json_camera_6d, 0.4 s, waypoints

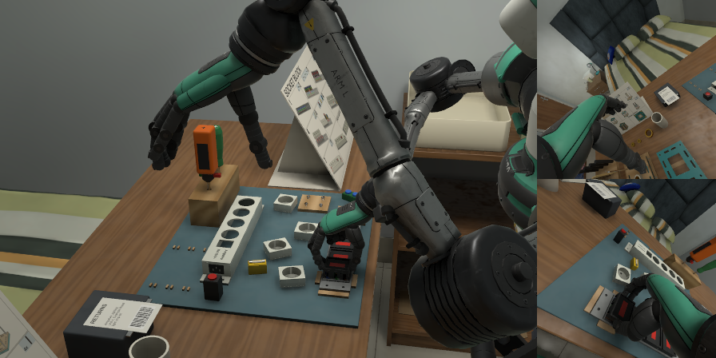R 137 167 1268, 3 89 45, -98 -7 21, 44, tips 17 17 124, 24 76 125, 6 76 125, -10 43 55, -22 42 51. L -63 -27 747, 3 89 46, 98 7 -19, 96, tips 15 12 123, 21 -106 124, 4 -106 125, -13 -107 122, -28 -104 102. Base. Camera 775, -3 -89 -45
{"right": {"position": [0.137, 0.167, 1.268], "rotation": [-0.219, 0.445, -0.868, -0.975, -0.072, 0.209], "gripper": 0.044, "thumb": [0.017, 0.017, 0.124], "index": [0.024, 0.076, 0.125], "middle": [0.006, 0.076, 0.125], "ring": [-0.010, 0.043, 0.055], "little": [-0.022, 0.042, 0.051]}, "left": {"position": [-0.063, -0.027, 0.747], "rotation": [0.203, -0.455, 0.867, 0.979, 0.069, -0.193], "gripper": 0.096, "thumb": [0.015, 0.012, 0.123], "index": [0.021, -0.106, 0.124], "middle": [0.004, -0.106, 0.125], "ring": [-0.013, -0.107, 0.122], "little": [-0.028, -0.104, 0.102]}, "base": [0.000, 0.000, 0.000]}

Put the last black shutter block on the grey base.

{"right": {"position": [0.141, 0.171, 1.269], "rotation": [-0.218, 0.450, -0.866, -0.976, -0.077, 0.206], "gripper": 0.030, "thumb": [0.019, 0.046, 0.116], "index": [0.023, 0.062, 0.122], "middle": [0.006, 0.063, 0.121], "ring": [-0.011, 0.044, 0.055], "little": [-0.021, 0.042, 0.051]}, "left": {"position": [-0.063, -0.027, 0.747], "rotation": [0.203, -0.450, 0.870, 0.979, 0.064, -0.195], "gripper": 0.096, "thumb": [0.015, 0.012, 0.123], "index": [0.021, -0.106, 0.124], "middle": [0.004, -0.106, 0.125], "ring": [-0.013, -0.107, 0.122], "little": [-0.028, -0.104, 0.102]}, "base": [0.000, 0.000, -0.001]}
